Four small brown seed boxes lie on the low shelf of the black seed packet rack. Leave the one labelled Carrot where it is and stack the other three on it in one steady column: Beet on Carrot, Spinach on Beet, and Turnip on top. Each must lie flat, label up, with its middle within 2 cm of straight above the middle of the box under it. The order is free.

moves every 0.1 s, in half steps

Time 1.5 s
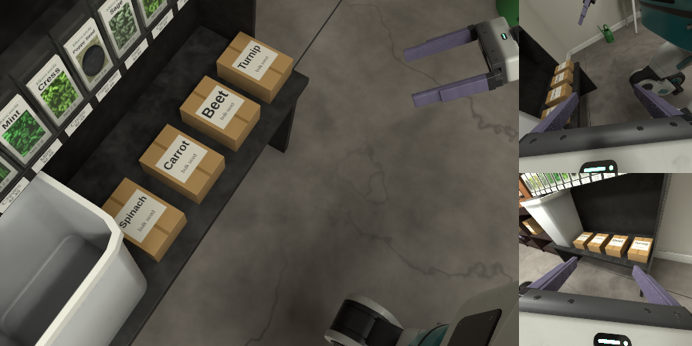C567 R579685373412547493511534593128e658675309 L510695244540552575576528441128e511678126

hold
R498502501
R491504505504498499500
R479510512512496496500
R465518520519494492500e495490522
R452526526527490489500e494486531
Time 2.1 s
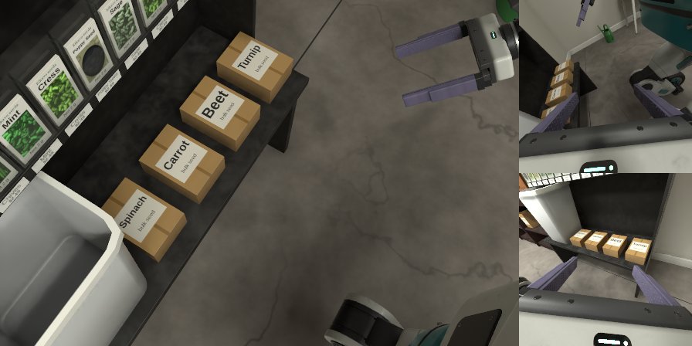C567 R574688375414550494509526596128e657675312 L510695244540552575576528441128e511678126

R443530531536486487500e489484537
R435534534544484485500e486480543
R431536538550480483500e484474547
R426538539559474481500e482470551
R425538540568470479500e480466552
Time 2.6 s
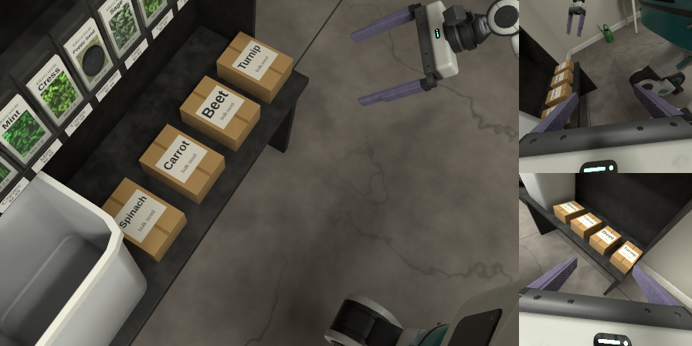C567 R556697385423564504491483598128e653668324 L510695244540552575576528441128e511678126

R428534538572464478500e480460552
R432528537576460477500e479454550
R437522533579456477500e478452546
R443516525580450479500e480448542
R450512517579446477500e480446539
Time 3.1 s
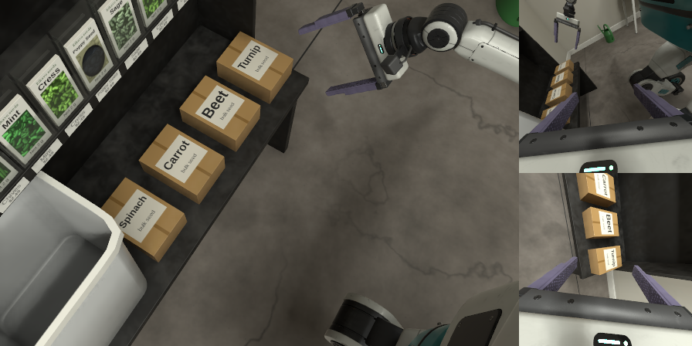C567 R538705395432569525449431551128e647655338 L510695244540552575576528441128e511678126

R458508511578446478500e481446534
R465504505572446481500e484444528
R473504496565448481500e483450524
R482506491557450482500e487452518
R491506489550454483500e487454516
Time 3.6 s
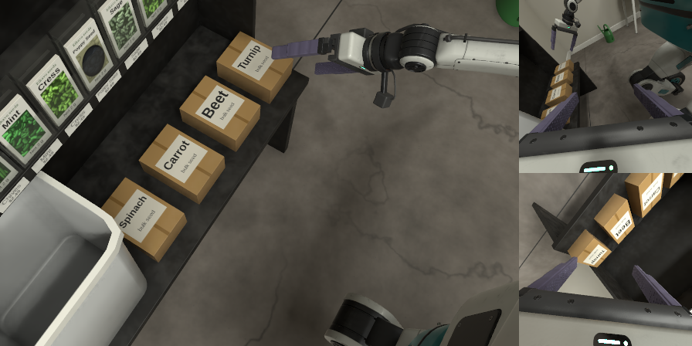C567 R529707395430563534429436471128e642641346 L510695244540552575576528441128e511678126

R497506487543462486500e489460512
R500504487532468489500
R503504487522474492500
R502502493513484494500
R502502496507492497500
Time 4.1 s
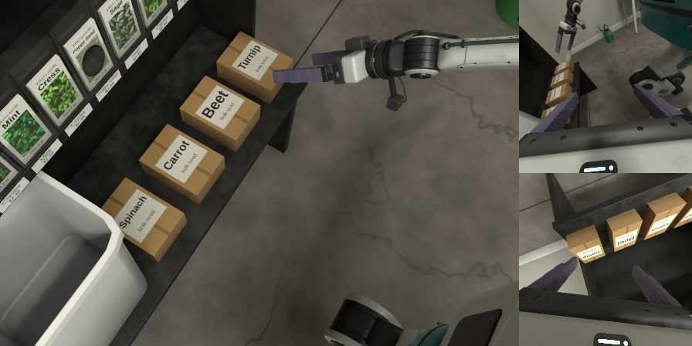C567 R529708392427560531437456436128e641633348 L510695244540552575576528441128e511678126

hold
hold
hold
R500500500500500500500
R498498501504498499500
R497496503509496498500
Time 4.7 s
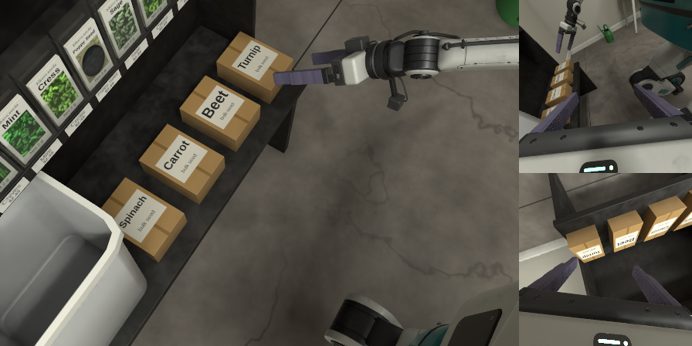C567 R529708392427560531438459434128e641632348 L510695244540552575576528441128e511678126

R495494504513492500500
R492492506517488499500
R491488508522486498500
R489486506526482497500e497500500
R488484504532478498500e498498501
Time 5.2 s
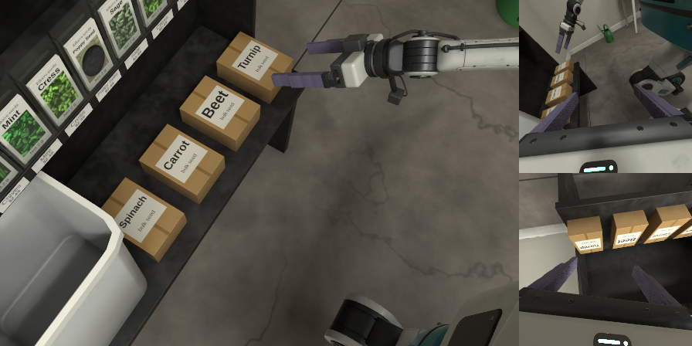C567 R527705393424556533446473420128e641633348 L510695244540552575576528441128e511678126

R483480504536476497500e497502500
R483484501539474494500e496508501
R480480498542472494500e502510499
R481484492546470494500e502510499
R477484488551466493500
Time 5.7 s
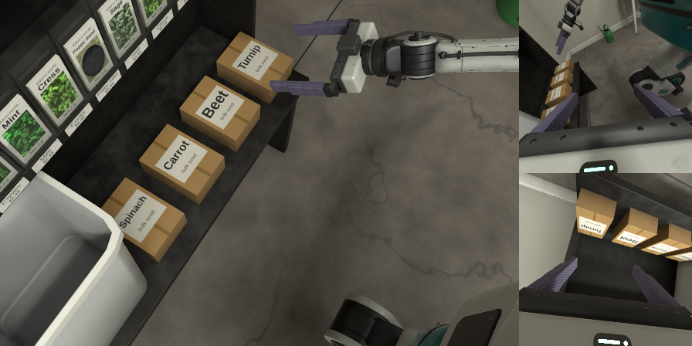C567 R522700393418547532469510405128e640635348 L510695244540552575576528441128e511678126

R475484485552464491500
R475488479554462490500
R478492476555462489500
R479496474557460488500
R479500471558458486500
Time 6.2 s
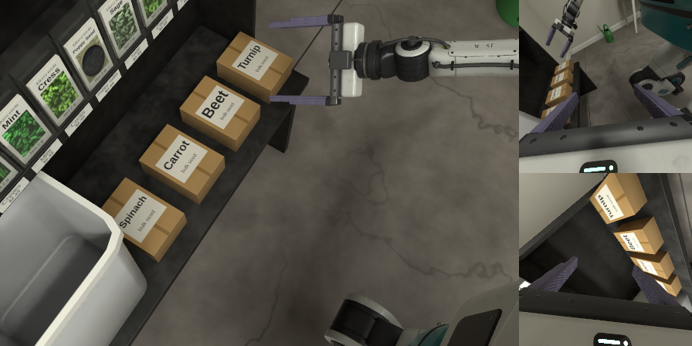C567 R515697387412541523507560420128e639638348 L510695244540552575576528441128e511678126

R479504471558458486500e490512503
R483510470560458485500e491514502
R487518472563458482500e491512502
R488518476562458481500e490510503
R492522481560460482500e488508504
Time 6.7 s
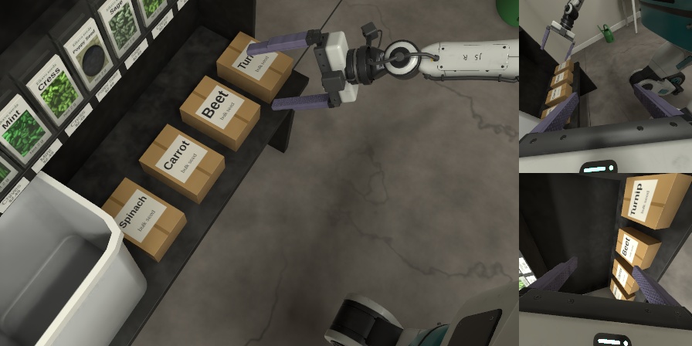C567 R511701379412545512541587475128e636641349 L510695244540552575576528441128e511678126

R496524485560462482500
R497524490559462481500
R497522497556464480500
R500524503555466482500
R501522507553470483500
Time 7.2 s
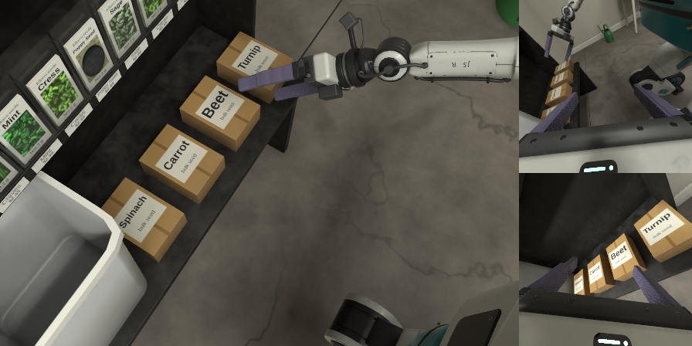C567 R510707378417555509554574540128e632642350 L510695244540552575576528441128e511678126

R502518509549472484500
R500512513546474484500e488498504
R501512517543478483500e487494506
R501508520538480487500
R502508519534482488500
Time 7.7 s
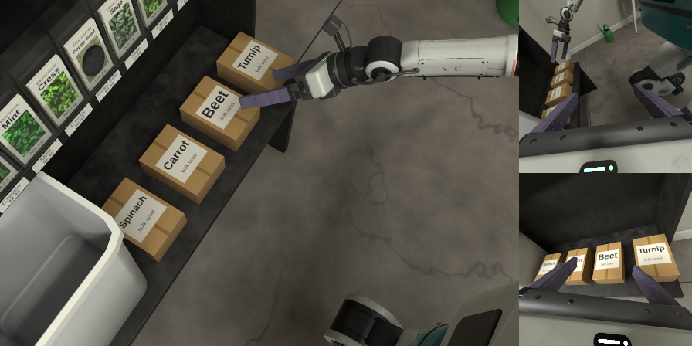C567 R510711381423562516548540578128e629642351 L510695244540552575576528441128e511678126

R501504517530486489500
R500500516527488491500
R499500514521490494500
R499500511515494496500e493496503
R501500507510496497500
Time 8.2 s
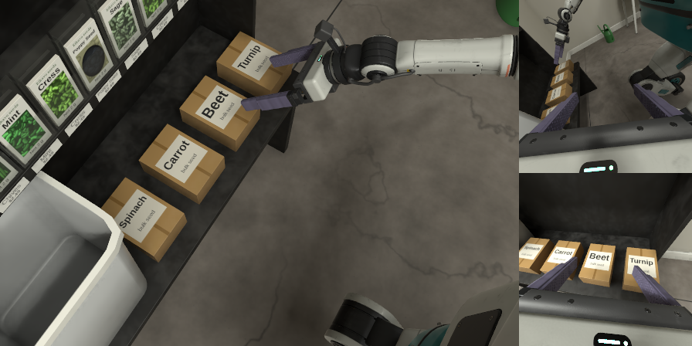C567 R510712385426564522542517589128e628642352 L510695244540552575576528441128e511678126

hold
R500500500
hold
hold
R488512494500502497500
R476526489502504493500
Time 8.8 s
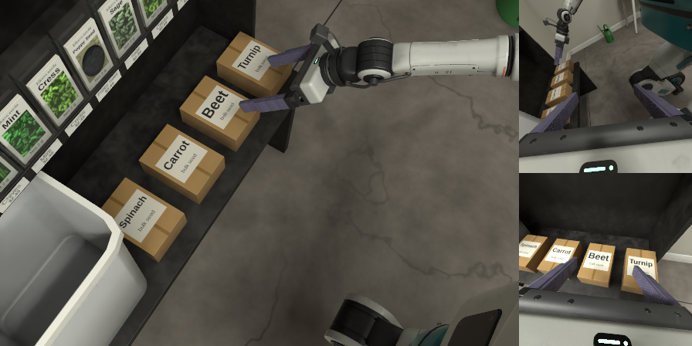C567 R508713385428565523542514590128e627643352 L510695244540552575576528441128e511678126

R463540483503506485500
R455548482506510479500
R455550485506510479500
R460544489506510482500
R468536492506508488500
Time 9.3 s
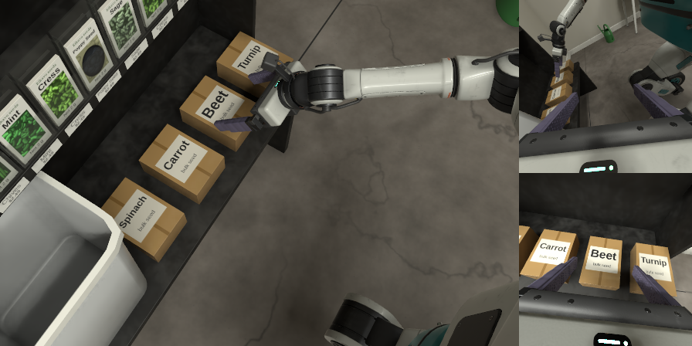C567 R497726381442575532550502586128e610655352 L510695244540552575576528441128e511678126

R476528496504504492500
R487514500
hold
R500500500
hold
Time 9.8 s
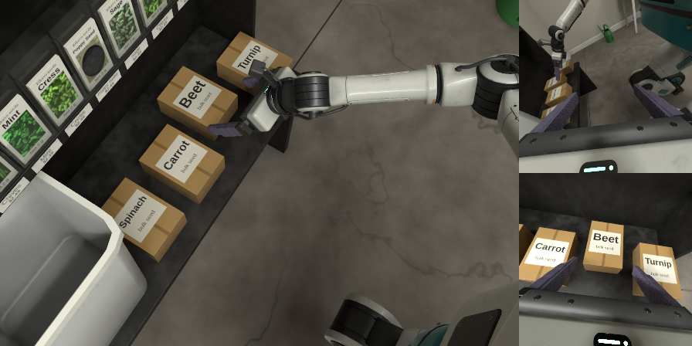C567 R495728381444576534551500586128e605658351 L510695244540552575576528441128e511678126

R497500500
R485500507
R470500514
R458500518
R454500522501498502500e453500496
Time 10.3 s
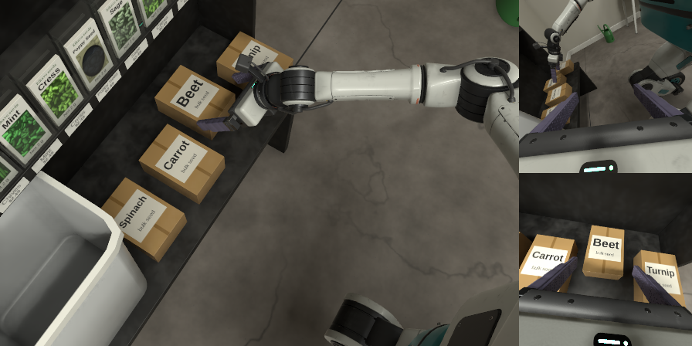C567 R487728384444576533551500586128e599660350 L510695244540552575576528441128e511678126

R459498520
R469498515
R483500508
hold
R500498500
hold
R498502501
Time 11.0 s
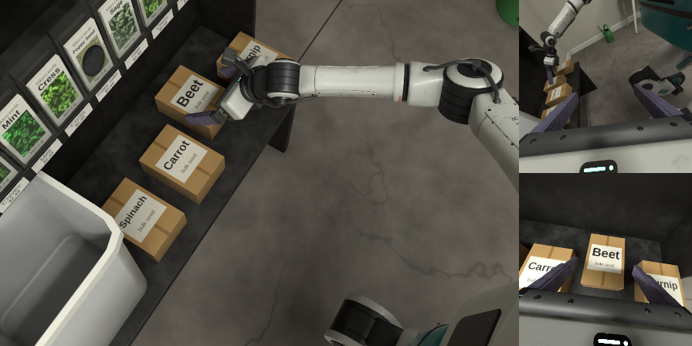C567 R482728387443575533551500586128e591659349 L510695244540552575576528441128e511678126

R489516506
R479532509
R470546517
R465554520
R465552518
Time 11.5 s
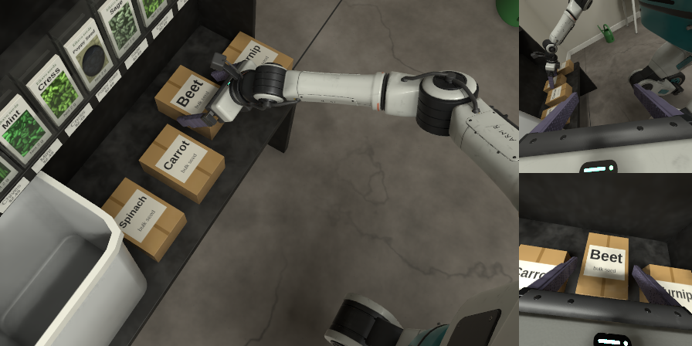C567 R476738390443576533550500586128e581663345 L510695244540552575576528441128e511678126

R470542517501500502500
R477532513
R485524510
R492512506
hold
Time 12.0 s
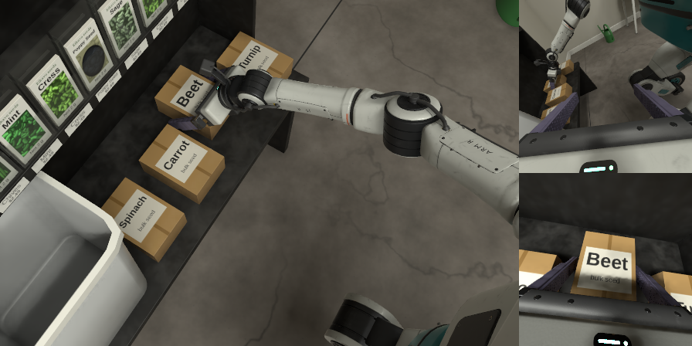C567 R470746393443575533550500586128e569666338 L510695244540552575576528441128e511678126

hold
R500500500500500500471
hold
hold
hold
hold
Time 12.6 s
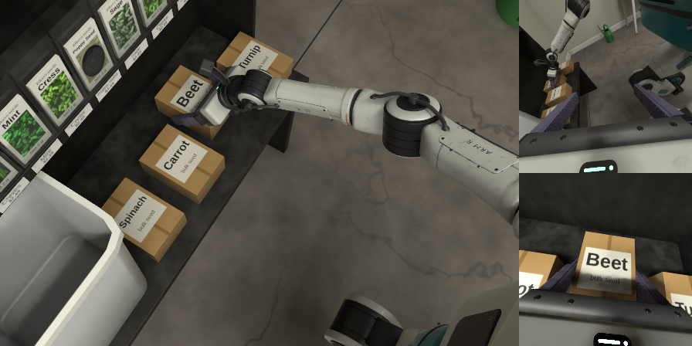C567 R470746394443575533550500586105e569666338 L510695244540552575576528441128e511678126

hold
hold
hold
R500478500500500500504
R500454497
R500422484
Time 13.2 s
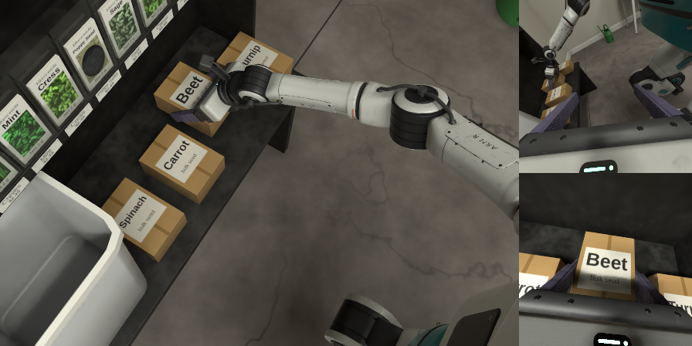C567 R470740393443575534551500586104e572665340 L510695244540552575576528441128e511679126

R504410466
R502422442
R494444420
R485468405
R482486399498502501500
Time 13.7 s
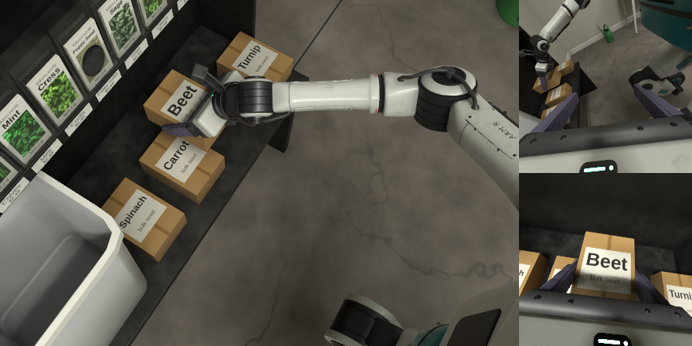C567 R469725373443575534551500586104e581660346 L510695244540552575576528441128e511679126

R480500403
R483504416500500500500
R488504435e483508488
R494502454e488504492
R495500475e495502497
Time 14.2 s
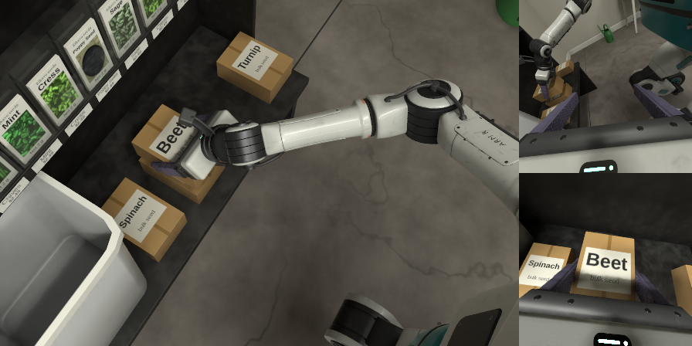C567 R466726355443575534551500586104e577664343 L510695244540552575576528441128e511678126

hold
R500496500
hold
hold
hold
R501508502
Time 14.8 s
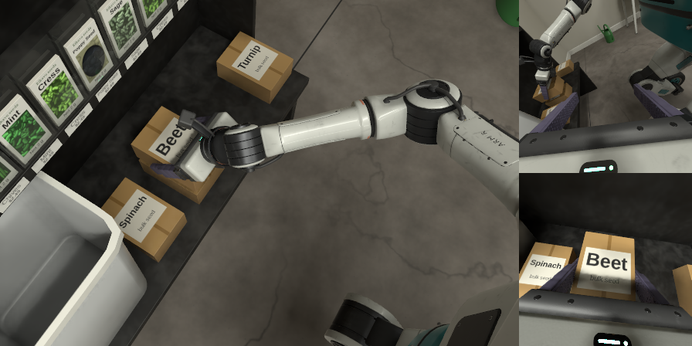C567 R465726354443575534551500586104e577664343 L510695244540552575576528441128e511678126

R500518500
R502520499
R500514497
R500510497
R500508500500500500524
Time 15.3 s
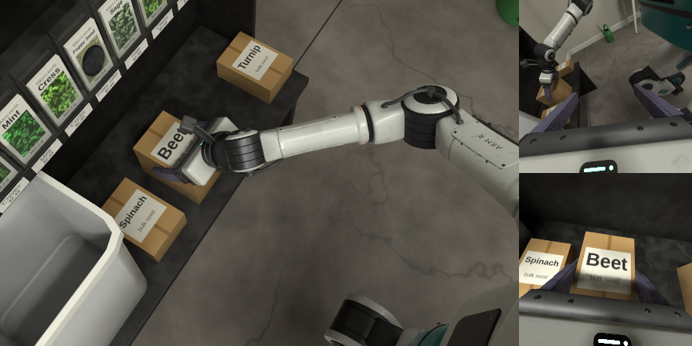C567 R465731354443575534551500586104e577666341 L510695244540552575576528441128e511678126

hold
hold
hold
hold
hold
hold
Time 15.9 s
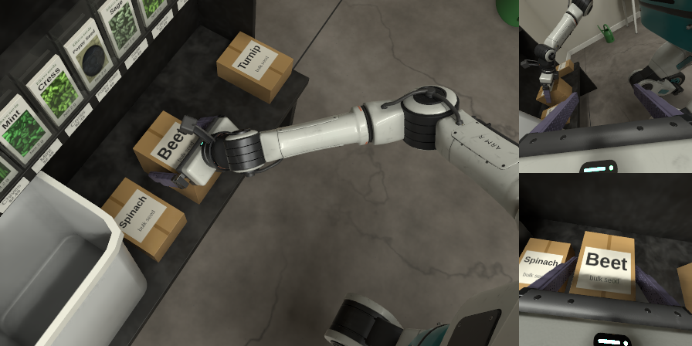C567 R465731355443575534551500586128e577667341 L510695244540552575576528441128e511678126

R506480495
R512458493500500500496
R515440490
R517434483
R512432464
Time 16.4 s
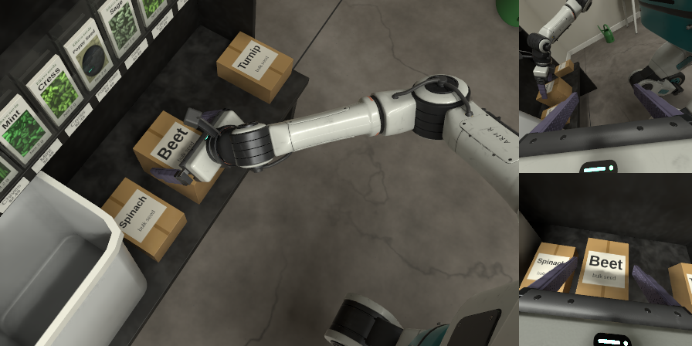C567 R469719352443575534551500586127e580663345 L510695244540552575576528441128e511678126

R503442443
R491458425e467492491
R481472410
R476490404499500498500
R471508407
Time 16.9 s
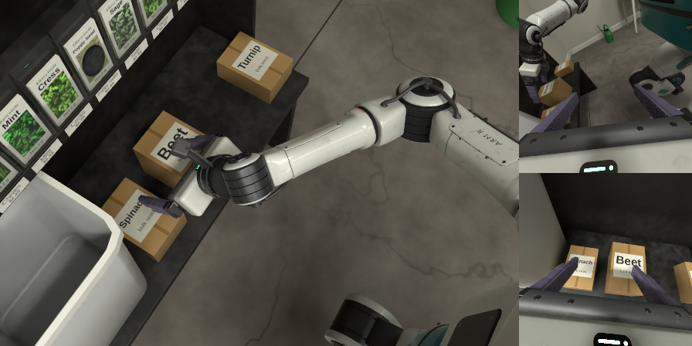C567 R466709331444575534551500586124e571662341 L510695244540552575576528441128e511678126

R468530423
R469550440
R473562463
R475566482e480510475
R483558495e483496488
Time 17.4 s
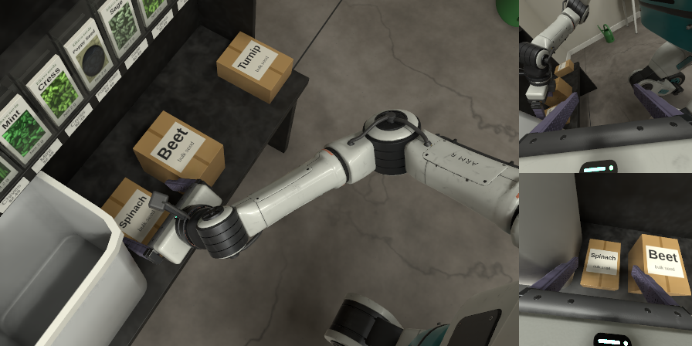C567 R458723317444576534552500586124e561668330 L510695244540552575576528441128e511678126

R488540502500500500500e489498493
R494522502
hold
hold
hold
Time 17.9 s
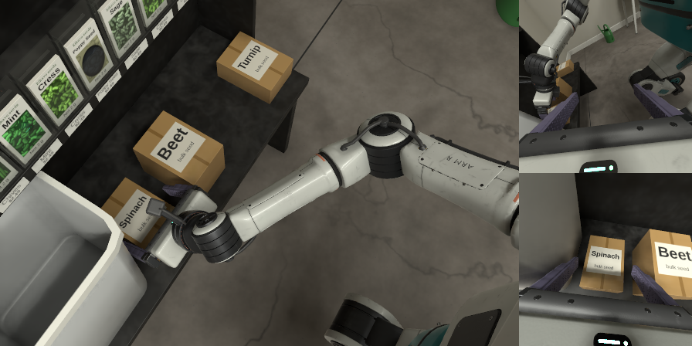C567 R456728317444576534552500586124e560668329 L510695244540552575576528441128e511678126

R492516506
R482532512
R473548514e484504480
R470554517e477496478
R473550517e476496476
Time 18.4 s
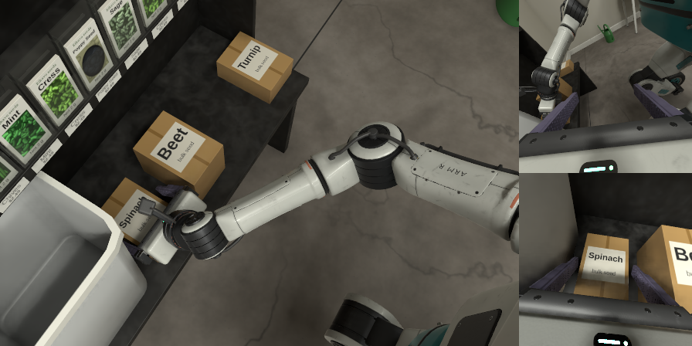C567 R450740321444576534552500586124e556668325 L510695244540552575576528441128e511678126

R476542514e477496478
R482534509e482496481
R486522509e486496486
R494510505
hold
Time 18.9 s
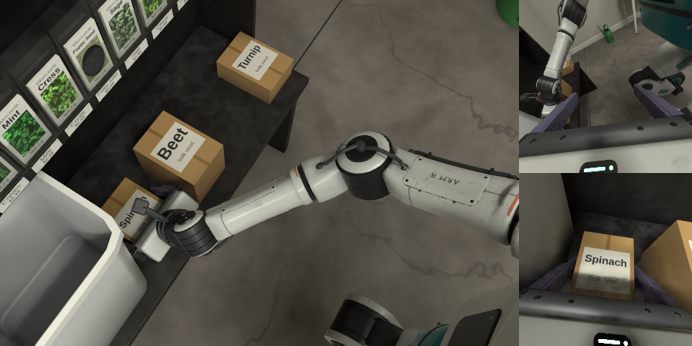C567 R446746323444576534552500586124e551668320 L510695244540552575576528441128e511678126

R500500500
R500500500500500500475
hold
hold
hold
hold
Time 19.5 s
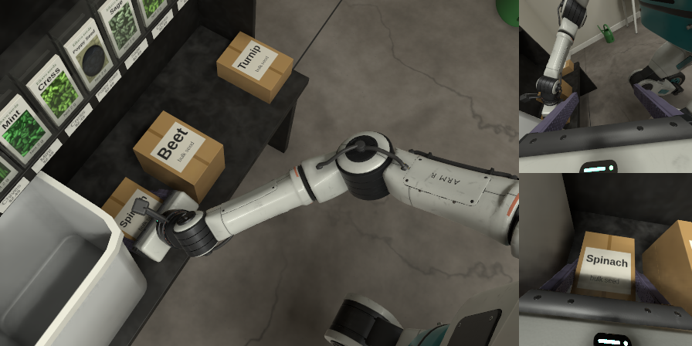C567 R446746323444576534551500586104e551668320 L510695244540552575576528441128e511678126

hold
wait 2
R500478503500500500504
R500452503
R498416501
R504396505
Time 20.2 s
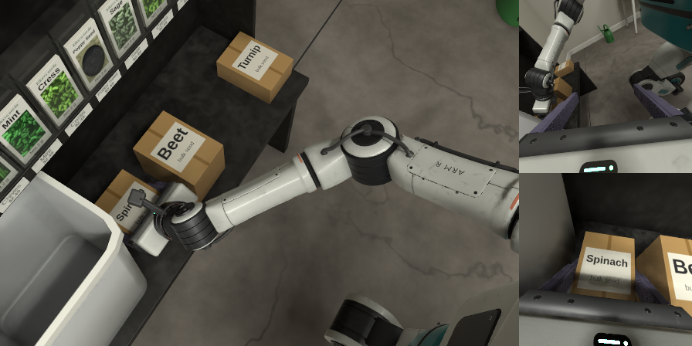C567 R447734324444576534552500586104e552664325 L510695244540552575576528441128e511678126

R509388514
R511392520
R519408533
R527428550e532460546
R539460571e549470551
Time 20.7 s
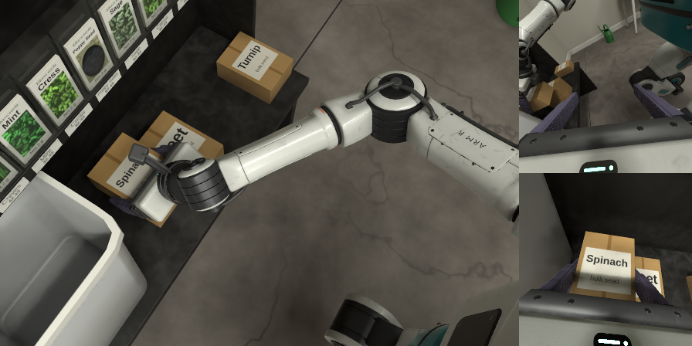C567 R453710333444576534551500586104e559652337 L510695244540552575576528441128e511678126

R548484582
R551500582
R543502573
R534506558
R526502541
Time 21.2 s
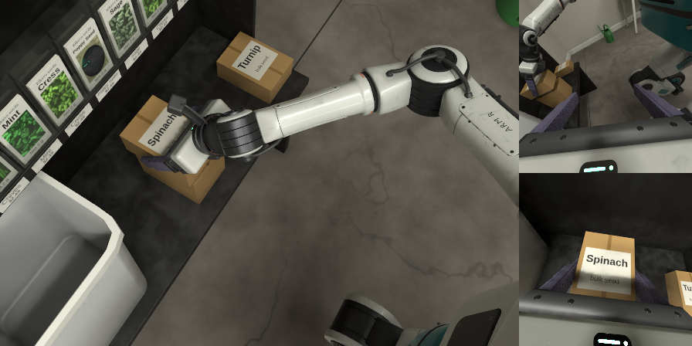C567 R464711353444576533551500586104e574650348 L510695244540552575576528441128e511678126

R515498521
hold
hold
hold
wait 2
R497496500
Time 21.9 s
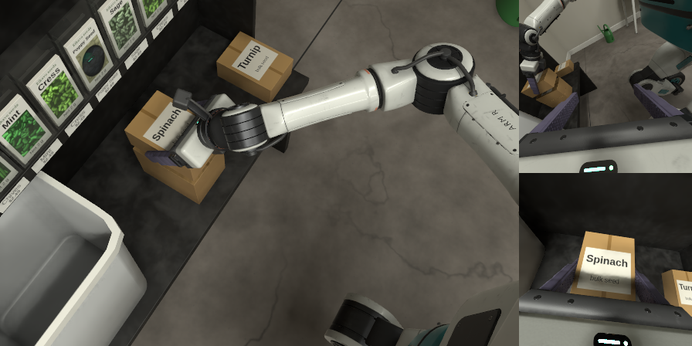C567 R466711354444576534551500586104e576650348 L510695244540552575576528441128e511678126

hold
hold
hold
R502506499
R502516499
R502520499
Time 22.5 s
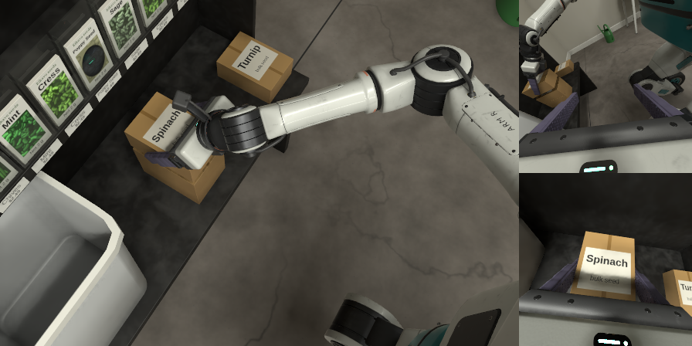C567 R465713354444576534551500586104e576651348 L510695244540552575576528441128e511678126

R501516502
R501510502
R500506500500500500524
R500502497
hold
